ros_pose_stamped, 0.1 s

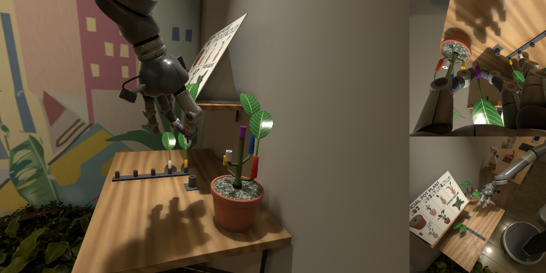R 590 325 256, 35 32 -88, -73 68 -5, 5, tips 0 -15 175, 30 95 176, 0 14 178, -30 95 176. Camera 639 -162 368, 0 96 -26, 100 1 5
pose: {position: {x: 0.5901, y: 0.3254, z: 0.2560}, orientation: {x: -0.394, y: 0.886, z: 0.077, w: 0.233}}
gripper: {position: 0.0053}
thumb: {thumb_x: 0.0000, thumb_y: -0.0149, thumb_z: 0.1747}
index: {index_x: 0.0303, index_y: 0.0948, index_z: 0.1760}
middle: {middle_x: 0.0000, middle_y: 0.0136, middle_z: 0.1777}
ring: {ring_x: -0.0303, ring_y: 0.0949, ring_z: 0.1761}

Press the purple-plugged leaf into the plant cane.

pose: {position: {x: 0.6322, y: 0.3141, z: 0.2805}, orientation: {x: -0.344, y: 0.909, z: 0.073, w: 0.224}}
gripper: {position: 0.0000}
thumb: {thumb_x: 0.0000, thumb_y: 0.0160, thumb_z: 0.1569}
index: {index_x: 0.0303, index_y: 0.0949, index_z: 0.1759}
middle: {middle_x: 0.0000, middle_y: -0.0349, middle_z: 0.1442}
ring: {ring_x: -0.0303, ring_y: 0.0950, ring_z: 0.1760}
